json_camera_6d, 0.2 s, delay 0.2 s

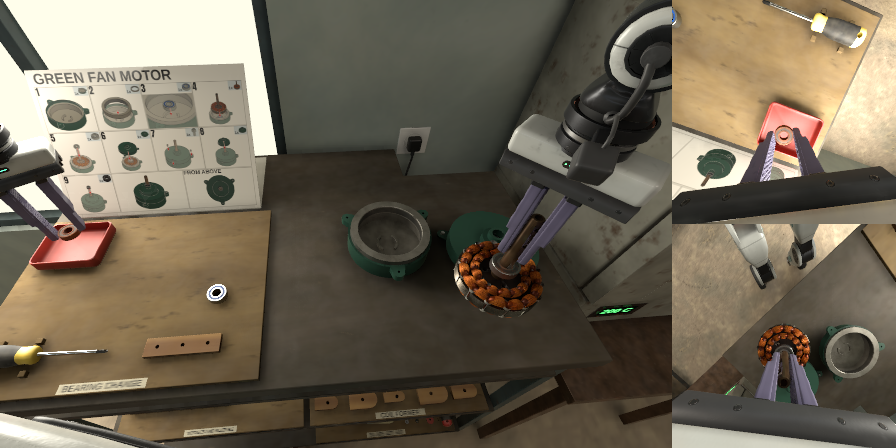R 247 32 433, 0 66 75, -70 -54 48, 17. L -511 7 600, 0 66 75, -83 42 -37, 33. Base. Head 12 49. Camera 533, 0 -66 -75
{"right": {"position": [0.247, 0.032, 0.433], "rotation": [-0.719, 0.524, -0.457, -0.695, -0.539, 0.475], "gripper": 0.017}, "left": {"position": [-0.511, 0.007, 0.600], "rotation": [0.558, 0.619, -0.552, -0.830, 0.420, -0.367], "gripper": 0.033}, "base": [0.000, 0.000, 0.000], "head": [0.210, 0.851]}

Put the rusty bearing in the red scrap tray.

{"right": {"position": [0.247, 0.029, 0.429], "rotation": [-0.719, 0.525, -0.456, -0.695, -0.540, 0.475], "gripper": 0.000}, "left": {"position": [-0.525, 0.010, 0.604], "rotation": [0.567, 0.615, -0.548, -0.823, 0.428, -0.372], "gripper": 0.000}, "base": [0.000, 0.000, 0.000], "head": [0.210, 0.851]}
